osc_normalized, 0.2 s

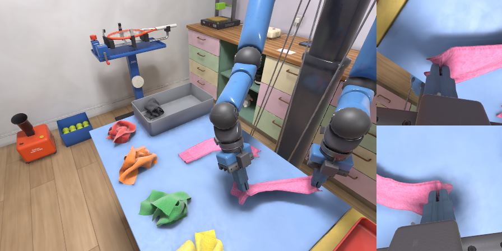R 520 173 82, 0 47 -88, 100 0 0, 3. L 323 288 76, 0 0 -100, 50 -87 0, 2. Base. Camera 850 402 607, -42 -66 -62, -83 56 -3

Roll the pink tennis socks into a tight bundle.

[-0.010, -0.177, 0.052, 0.000, 0.000, 0.000, 1.00, -0.004, -0.171, 0.049, 0.000, 0.000, 0.000, 1.00, 0.000, 0.000, 0.000]
